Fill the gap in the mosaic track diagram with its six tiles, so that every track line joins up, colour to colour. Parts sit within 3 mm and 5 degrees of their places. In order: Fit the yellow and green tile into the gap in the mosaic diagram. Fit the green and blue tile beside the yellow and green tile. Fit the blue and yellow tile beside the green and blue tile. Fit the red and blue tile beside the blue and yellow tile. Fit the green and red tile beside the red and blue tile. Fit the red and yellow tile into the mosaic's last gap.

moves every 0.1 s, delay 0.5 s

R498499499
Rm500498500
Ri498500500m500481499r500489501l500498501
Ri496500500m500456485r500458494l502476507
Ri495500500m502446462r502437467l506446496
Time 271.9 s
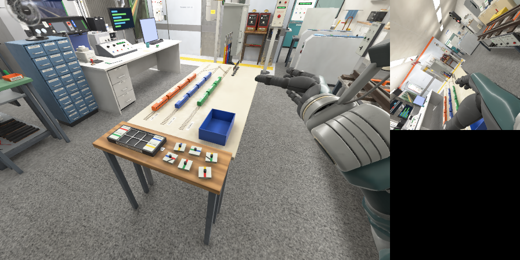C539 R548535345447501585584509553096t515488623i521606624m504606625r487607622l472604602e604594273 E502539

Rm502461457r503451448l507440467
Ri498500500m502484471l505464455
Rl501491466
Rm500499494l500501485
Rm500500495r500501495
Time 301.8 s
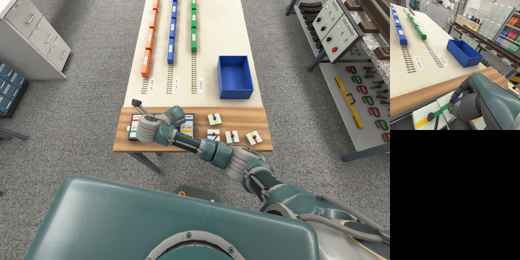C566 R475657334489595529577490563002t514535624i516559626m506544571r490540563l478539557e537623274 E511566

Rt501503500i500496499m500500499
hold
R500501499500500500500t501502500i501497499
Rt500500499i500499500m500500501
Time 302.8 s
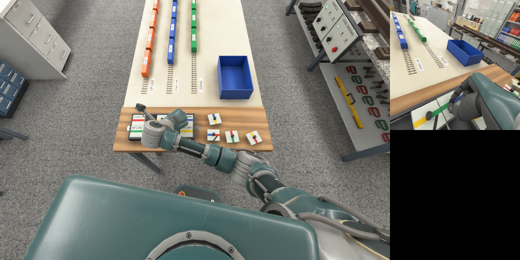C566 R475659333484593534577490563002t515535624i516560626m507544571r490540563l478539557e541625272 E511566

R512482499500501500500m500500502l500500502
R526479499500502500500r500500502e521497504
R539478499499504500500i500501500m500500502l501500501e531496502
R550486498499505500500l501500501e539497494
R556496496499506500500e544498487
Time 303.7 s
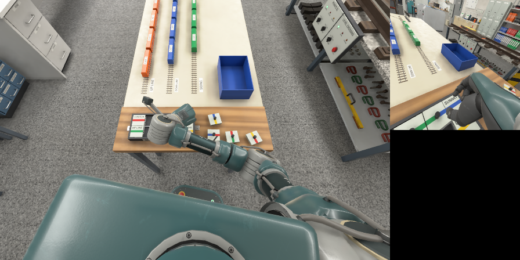C566 R487649333485593534579491560015t515526624i515568625m507544573r490540565l478539559e550623273 E511566

R519518505
R508513504
R502508502
hold
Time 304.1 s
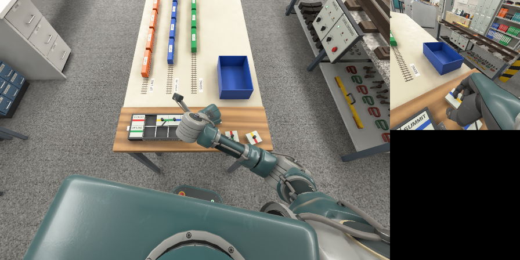C566 R512649332487593533584493553016t515525624i515569625m507544574r490540566l479539559e569622266 E511566

hold
R499500500
hold
hold
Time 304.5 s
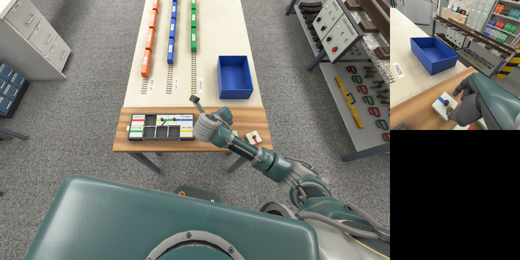C566 R522656334488594533586493550016t515525624i515569625m507544574r490540566l479539559e575621261 E511566

hold
hold
R498499499
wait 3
R498505502
R498510504
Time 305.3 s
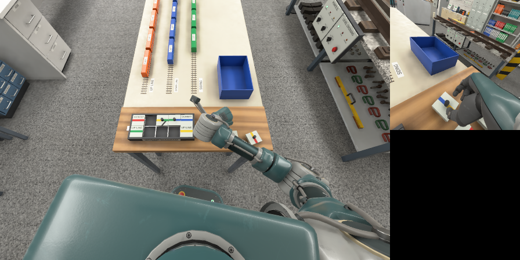C566 R522657335488594533586493550016t515525624i515569625m507544574r490540566l479539559e575621261 E511566

R498511504
R499509503
R499507502
R499504501
hold
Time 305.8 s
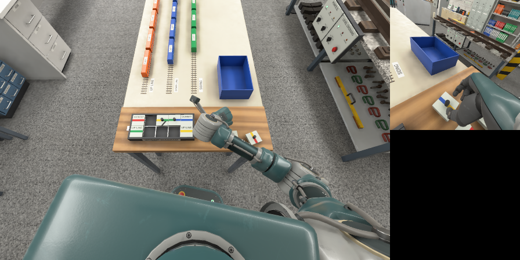C566 R522658335488594533586493550016t515525624i515569625m507544574r490540566l479539559e575621261 E511566

hold
Rt500502500i500498500
Rt500504500i500496500
hold
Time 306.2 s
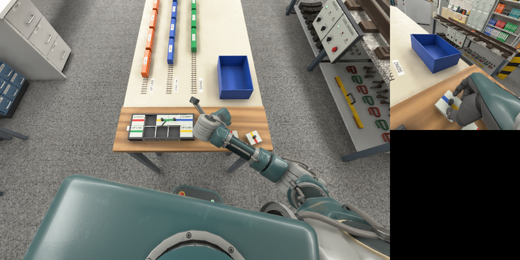C566 R522662337488594533586493550015t515525624i515569625m507544574r490540566l479539559e574622261 E511566

Rt500504500i500496500
Rt500503500i500496500
Rt499503500i500496500
Rt499503500i500496500
Rt500504500i501496500
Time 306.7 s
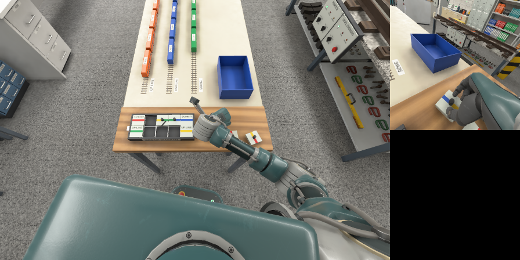C566 R522662337488594533586493550013t515527624i515567625m507544574r490540566l479539559e574622261 E511566

Rt500504500i501496500
Rt500504500i500497500
Rt500502499i500497499m500500499
Rm500500498r500500498l500500498
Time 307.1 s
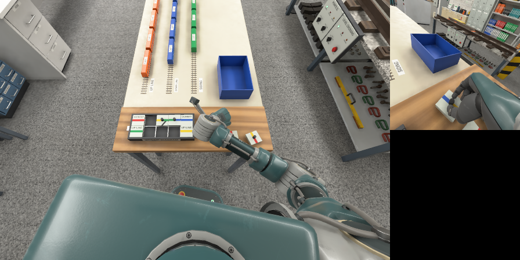C566 R522662337488594533586493550006t515531624i515562625m507544574r490540566l479539559e574622261 E511566

Rm500500497
R499496499r500500498
R499491499
R499485500
R499481500e503495507
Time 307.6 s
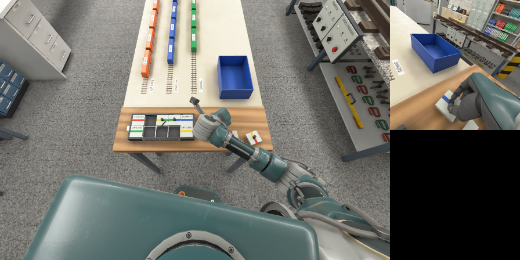C566 R522662337488594533586493550002t515534624i516559626m507544574r490540566l479539559e574622261 E511566

R498482499
R499487499
R499493499
hold
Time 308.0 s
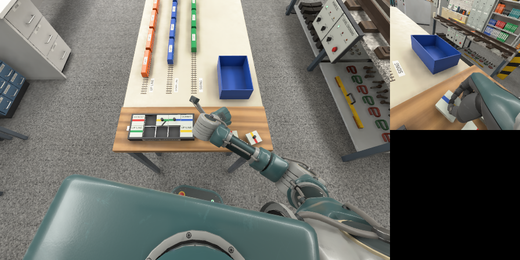C566 R522660337488594533586493550002t515534624i516559625m507544571r490540564l478539558e574622261 E511566

hold
R495496498
R490491496500498500500
R484487494500490500500
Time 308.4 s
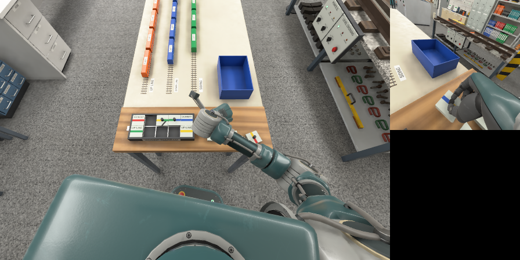C566 R522653337488594533586493550002t515534624i516559625m507544571r490540564l478539558e575620263 E511566

R479486493500481500500
R473487491500473500500e516489504
R467489489500467500500e519487505
R464493488500464500500e518486505
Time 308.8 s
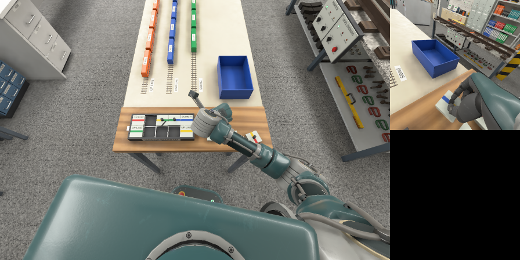C566 R520652336488594533586493551002t515534624i516559625m507544571r490540564l478539558e574621264 E511566

R462497487500464500500e516486506
R462499487500463501500e513485509
R461500488500463501500e511485512
R462501488500464501500e507484516
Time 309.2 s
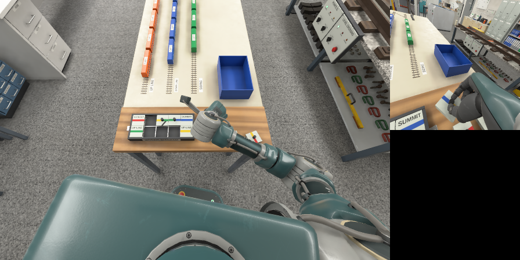C566 R510647333479594527566493575002t515534624i516558625m507544571r490540564l478539558e577618265 E511566

R463503489500466500500
R466509490500474500500
R471515491499484501500
R481515493499493501500
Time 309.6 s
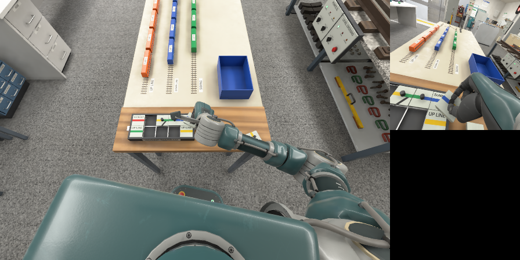C566 R494646327467594512517493598002t515534624i516558625m507544571r490540564l478539558e583612268 E511566

R490511496
R495507497
hold
hold
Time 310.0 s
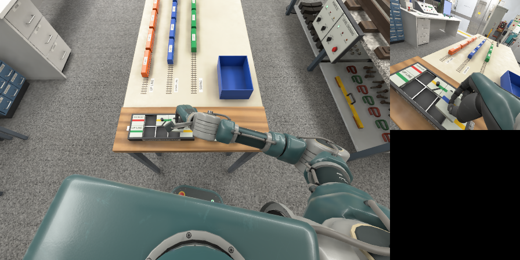C566 R479649322466594497474494596002t515534624i516558625m507544571r490540564l478539558e583607275 E511566

R499500500
hold
hold
R500503499502500498500
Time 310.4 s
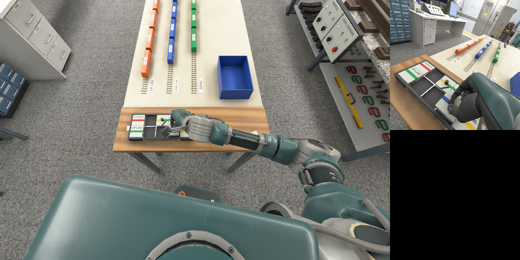C566 R475653320465594495470494595002t515534624i516558625m507544571r490540564l478539558e580610276 E511566

R500507498504501496500
R500507498504501496500
R499505499504500496500
R499504500
R498503499501500499500
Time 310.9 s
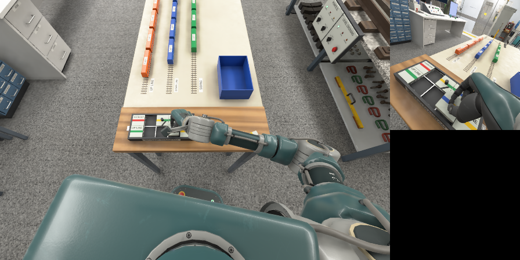C566 R475653320465594495471494595002t515534624i516558625m507544571r490540564l478539558e580610276 E511566

R497502497501500499500
R496502495500500500500
R497503497498500502500e502498501
R500504501496500504500
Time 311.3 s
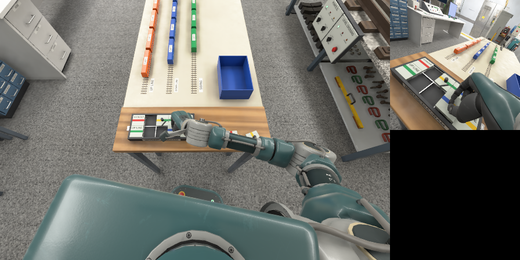C566 R476656320470595500471490595002t515534624i516558625m507544571r490540564l478539558e578612275 E511566

R502505502496500504500t501502500m500500499r500501499l501500499
R502505502497500503500
R501503501i500498500
hold
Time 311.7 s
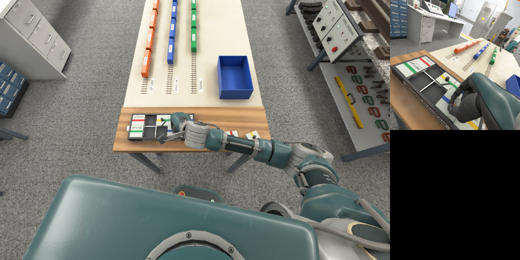C566 R475657320471596501471490595002t515534624i516559625m507544571r490540564l478539558e577613274 E511566

R499501499500500500500
hold
Ri500499499
R499500499t500501500i500499500
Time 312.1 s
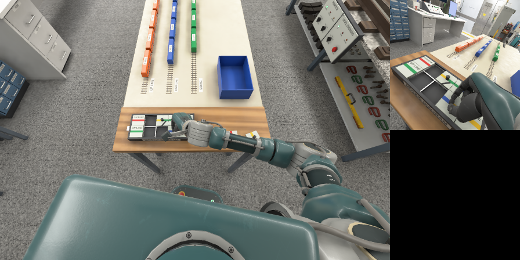C566 R476659320466594496471493596002t515534624i516559625m507544571r490541563l479539557e579611274 E511566

Rt500499500i500501500
R499499500t500498500i500501500
R499498500t500497500i500502500
R498496499t500497500i500503500
R499494499t500494500i499507500m500500501r500500501l500500501
R504489499500501500500t500494500i499507500m500500502r500500502l500500502
R510484498500504500500
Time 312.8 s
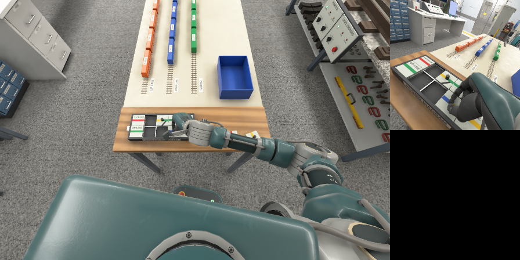C566 R476659320466594496471494596003t515534624i516560626m507544570r490541563l479539557e579611274 E511566

R518481496500512500500m499500502r500500502
R527480493500522499500l500500501e509506483
R535485490500530499500m500500502r500499501e507511476
R541493490500534499500e505513471
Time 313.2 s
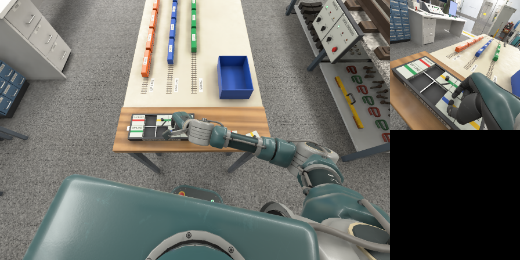C566 R476657320466594496471494596011t515528624i515565626m507544571r490541563l479539557e580611274 E511566

R544499489500536499500e502514470
R545502489500537499500e500513472
R543504490500536499500e497513475
R541507491500534498500e495511479
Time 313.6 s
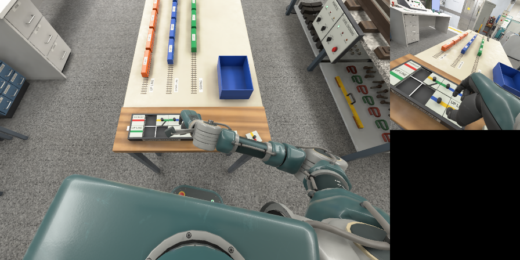C566 R486649319466594504494494600015t515525624i515568626m506544573r490541566l479539559e583611270 E511566

R534514495500528498500e495509483
R525519499500521499500e497506487
R514517501500511499500
R506512501
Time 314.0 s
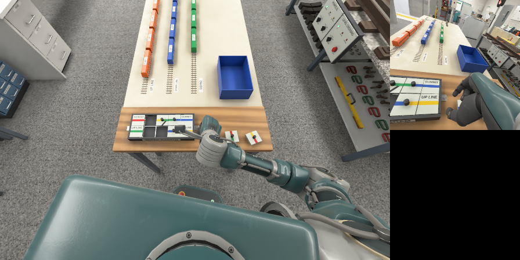C566 R505648315473594520546494589016t515525624i515568626m507544574r490540566l478539559e585617258 E511566

R502507501
R500503500
hold
hold
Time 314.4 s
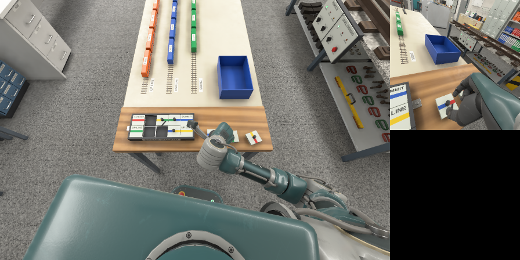C566 R519654314483594528575494566016t515525624i515568626m507544574r490540566l478539559e583621250 E511566

R498505501
R497511504
R497512504
R497509503
R498506502
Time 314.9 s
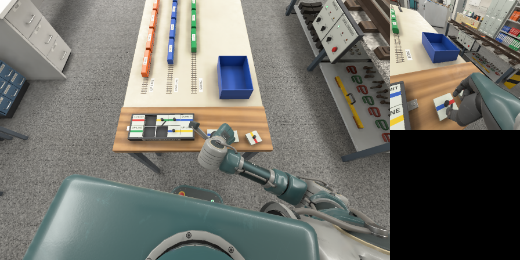C566 R520657315484594529575493565016t515525624i515568626m507544574r490540566l478539559e584621249 E511566

R498504501
R499502500500501500500
R499501499
hold
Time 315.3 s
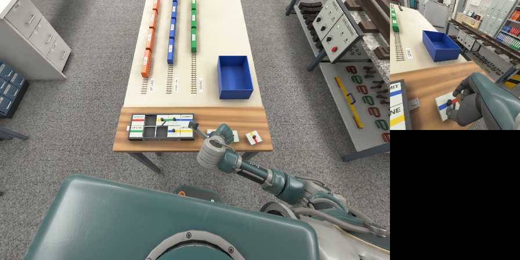C566 R520660316484595528575493565016t515525624i515568626m507544574r490540566l478539559e583621249 E511566

hold
Rt500504500i501493499
hold
Rt500504500
